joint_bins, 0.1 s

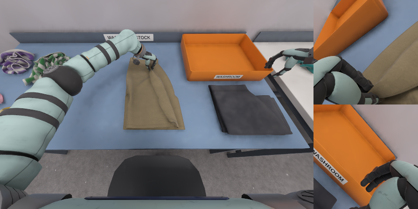R joints 21 107 -12 100 110 -55 32, 513 -480 962, 0 0 -100, 100 0 0, 40, tips 13 13 105, 18 66 106, 3 65 105. L joints 85 30 -61 54 110 -66 -13, 662 31 838, 0 2 -100, -43 90 2, 1, tips 12 -28 106, 17 -41 105, 4 -41 106. Torso joints 176. Base. Head 0 49. Camera 178 -2 1274, 48 0 -87, 0 -100 0

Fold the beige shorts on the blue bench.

128 128 128 128 128 128 128 125 128 128 128 128 128 128 128 128 128 127 128 128 128 128 128 127 0 128 128 128 128 128 128 128 128 128 128 128 128 128 128 128
